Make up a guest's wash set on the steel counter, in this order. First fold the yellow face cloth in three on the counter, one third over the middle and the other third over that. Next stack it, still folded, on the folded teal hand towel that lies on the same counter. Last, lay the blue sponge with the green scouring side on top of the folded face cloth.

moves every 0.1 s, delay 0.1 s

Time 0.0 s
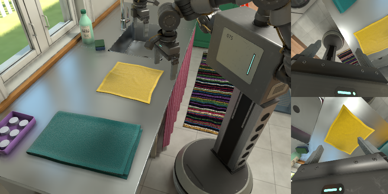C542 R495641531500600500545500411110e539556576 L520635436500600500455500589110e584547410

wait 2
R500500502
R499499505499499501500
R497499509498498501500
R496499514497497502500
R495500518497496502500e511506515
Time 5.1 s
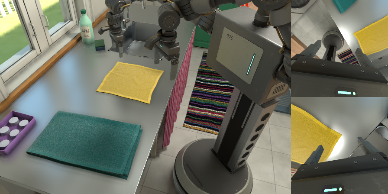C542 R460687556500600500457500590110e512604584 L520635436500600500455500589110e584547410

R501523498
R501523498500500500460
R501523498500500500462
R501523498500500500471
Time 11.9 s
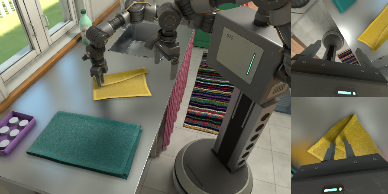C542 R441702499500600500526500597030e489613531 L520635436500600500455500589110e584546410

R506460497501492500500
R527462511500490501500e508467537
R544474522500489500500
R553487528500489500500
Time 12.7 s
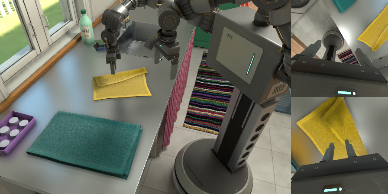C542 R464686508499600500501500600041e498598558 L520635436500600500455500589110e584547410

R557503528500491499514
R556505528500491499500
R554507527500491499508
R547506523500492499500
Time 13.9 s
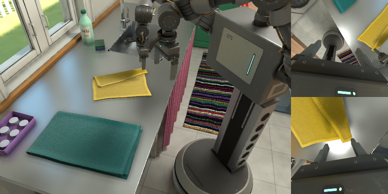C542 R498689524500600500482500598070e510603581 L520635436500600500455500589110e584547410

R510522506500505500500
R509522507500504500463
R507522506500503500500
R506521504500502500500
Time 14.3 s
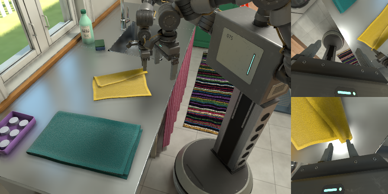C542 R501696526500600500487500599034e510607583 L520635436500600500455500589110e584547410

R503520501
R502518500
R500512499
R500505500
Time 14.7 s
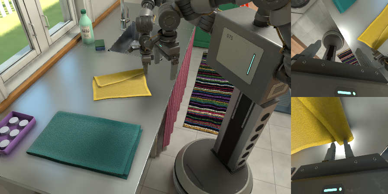C542 R503703527500600500489500599026e509611582 L520635436500600500455500589110e584547410

R500501500
hold
R500500500500500500490
R500500500500501500490
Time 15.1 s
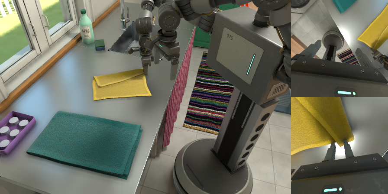C542 R502705527500600500489500599026e509612582 L520635436500600500455500589110e584547410

R500500500500501500490
R500500500500500500491
R500500500500500500492
R500500499500500500492
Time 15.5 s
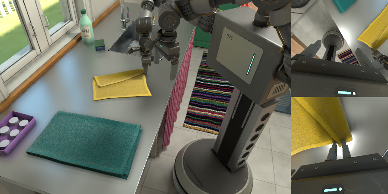C542 R502705527500600500489500599016e509612582 L520635436500600500455500589110e584547410

R500500499500500500495
hold
hold
hold
R500493498
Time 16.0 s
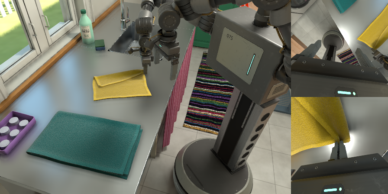C542 R502705527500600500489500599003e509612582 L520635436500600500455500589110e584547410

R498481494
R496469490e499480495
R495462488
R495462488
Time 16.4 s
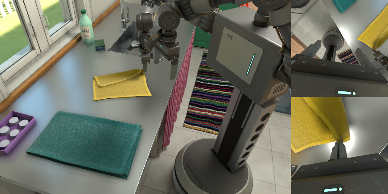C542 R501695524500600500489500599003e509606581 L520635436500600500455500589110e584547410

R496468490
R497478494
hold
R499497499
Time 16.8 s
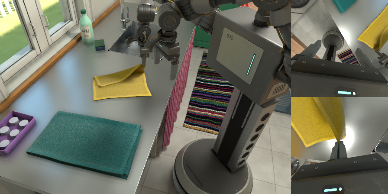C542 R500686522500600500489500599003e509601579 L520635436500600500455500589110e584547410

hold
hold
R506505486
R511510473
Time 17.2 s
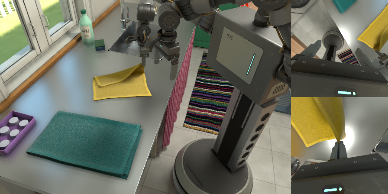C542 R500686521500600500489500599003e508601579 L520635436500600500455500589110e584547410

R513516467
R511520470
R510525478e484506473
R508527485
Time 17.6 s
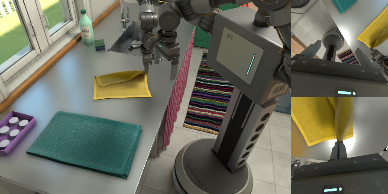C542 R504692510500600501489499599003e501601567 L520635435500600500455500589110e584547410

R507527489
R506524491499500500527
R504516493
R502507497500500500500
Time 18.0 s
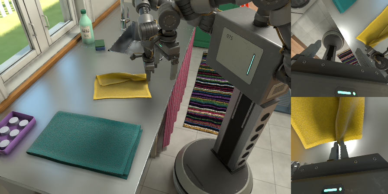C542 R507702506500600500489500599014e497605559 L520635436500600500455500589110e584547410

hold
R502498499
R508493494500501500500
R514486487500503500500
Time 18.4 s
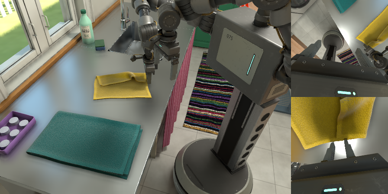C542 R508702505500600500489500599030e496606557 L520635436500600500455500589110e584547410

R509471486500508500500
R496460487500513500500
R475463486500516500500e506473498
R458476482500517500500e502481491
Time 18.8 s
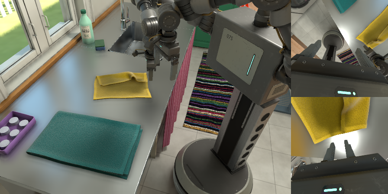C542 R508691500500600500501500600030e496599555 L520635435500600500455500589110e584547410

R446488479500517500500
R443494477500517500500
R443496476500516500500
R443497476500516500510
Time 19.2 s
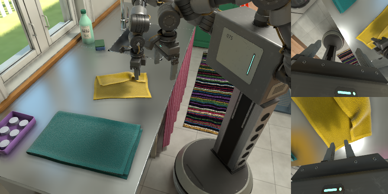C542 R486686491500600500526500597030e495595547 L520635436500600500455500589110e584547410

R444499477500515501500
R443500477500515501521e492503461
R443503477500514501500e493504457
R442504476500514501518
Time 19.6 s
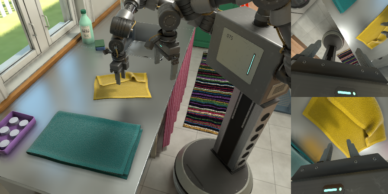C542 R465686483501600500544500590051e492596533 L520634436500600500455500589110e584547410

R444506477500514501500
R444506477500514501507
R451506480500512501500
R461505484501510501500
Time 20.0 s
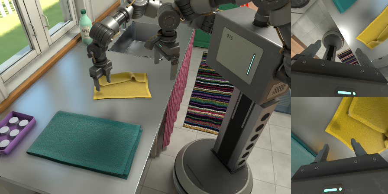C542 R444688474501600500559500581070e491602512 L520635436500600500455500589110e584547410

R476503490
hold
R498500500500500501500
hold
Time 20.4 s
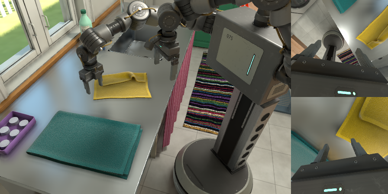C542 R438689471500600500563499577070e492606502 L520635435500600500455500589110e584547410

hold
R497517501500499500482
R494532502500499500476
R494539503
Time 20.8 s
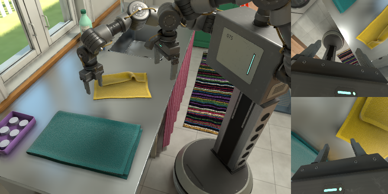C542 R438694472500600500563500578053e491610501 L520635436500600500455500589110e584547410

R494532502500499500500
R497526501
R499522500
R500513500
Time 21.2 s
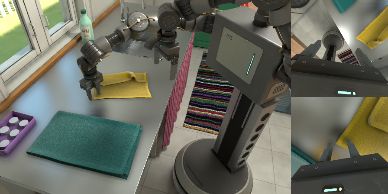C542 R436704473500600500562500579046e491617499 L520635436500600500455500589110e584547410

hold
R500503500500500500460
R500503500500500500460
R500503500500500500460
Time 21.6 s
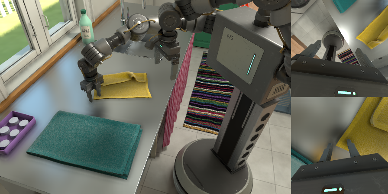C542 R436706473500600500562500578046e492619498 L520635436500600500455500589110e584547410

R500503500499500500460
R499503499499500500490
R499503499499500500493
R499503499500500500495
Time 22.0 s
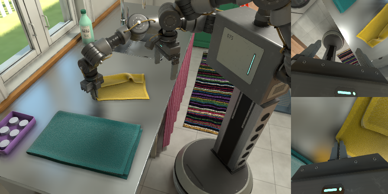C542 R436706472500600500562500578016e491619498 L520635436500600500455500589110e584547410

hold
hold
hold
R501500501
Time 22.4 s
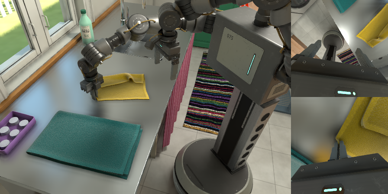C542 R436706473500600500562500578004e492620498 L520634436500600500455500589110e584547410

R505486505500497500500
R509468511500493500500
R510452521500490500500
R509448529500488500500 L502499501
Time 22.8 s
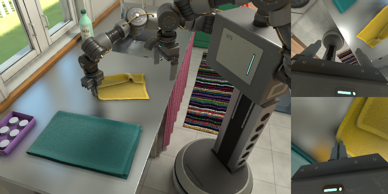C542 R438696476500600500556500583004e490610508 L520635435500600500455500589110e584547410

R504452538500487500500
R499459544500487500500
R492473551500487499500
R486486555500486499500
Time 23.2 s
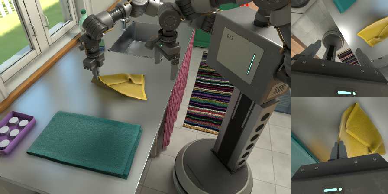C542 R439681489499600500544500590004e491599520 L520634436500600500455500589110e584547410

R481499558500487499500
R479506557500488500500
R482508549500490501500
R485507539501491501500e497514507
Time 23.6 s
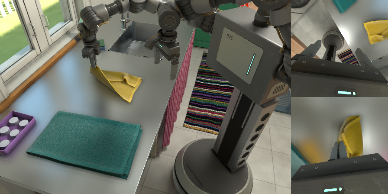C542 R432681511501600499529500596004e491598529 L520635436500600500455500589110e584547410

R491504522
R497502509
R500500501500499500500
hold
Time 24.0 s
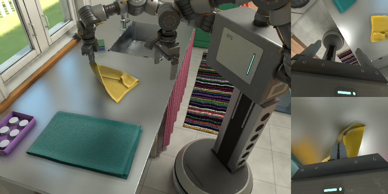C542 R429682519500600500523500597004e490602530 L520635436500600500455500589110e584546410

hold
hold
hold
R506504512500499500500
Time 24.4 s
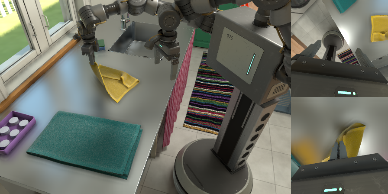C542 R429682519500600500522500598004e490602531 L520635436500600500455500589110e584547410

R513509525500498500500
R517514534500498500500
R517517534500497500500
R513520528
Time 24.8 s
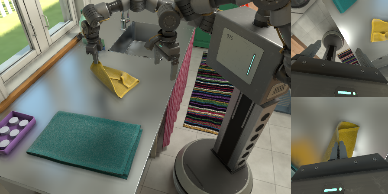C542 R434686528500600500520500598004e492601541 L520635436500600500455500589110e584547410

R510522522500498500500e504514526
R508523517e503517521
R508523515500499500500
R507523514
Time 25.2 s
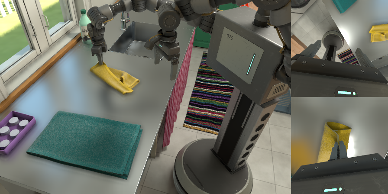C542 R438696537500600500518500598004e494607554 L520635435500600500455500589110e584547410

R506521513500499500526e502516512
R504513508
R501505503
hold
